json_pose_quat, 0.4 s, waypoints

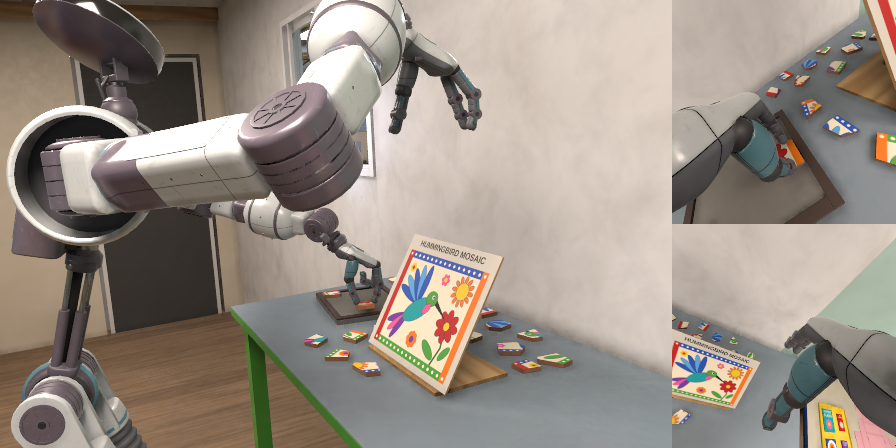R 649 -244 546, 0 0 -100, 100 0 0, 119, tips 21 -14 152, 30 130 154, 6 130 155. L 659 298 58, -3 -16 -99, -99 14 1, 19, tips 21 -29 153, 23 -81 155, 9 -56 79. Base. Camera 221 -1223 538, 23 96 -16, 97 -24 -6
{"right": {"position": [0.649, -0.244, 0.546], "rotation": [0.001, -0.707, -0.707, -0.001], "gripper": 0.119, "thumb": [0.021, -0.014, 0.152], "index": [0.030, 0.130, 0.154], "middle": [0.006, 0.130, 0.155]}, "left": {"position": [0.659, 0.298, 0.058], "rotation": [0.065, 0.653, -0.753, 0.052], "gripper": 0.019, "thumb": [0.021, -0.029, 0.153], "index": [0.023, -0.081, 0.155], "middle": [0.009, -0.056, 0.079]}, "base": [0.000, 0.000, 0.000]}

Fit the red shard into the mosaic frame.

{"right": {"position": [0.648, -0.244, 0.546]}, "left": {"position": [0.658, 0.298, 0.051], "gripper": 0.004, "thumb": [0.022, -0.049, 0.148], "index": [0.026, -0.061, 0.148], "middle": [0.009, -0.055, 0.079]}}
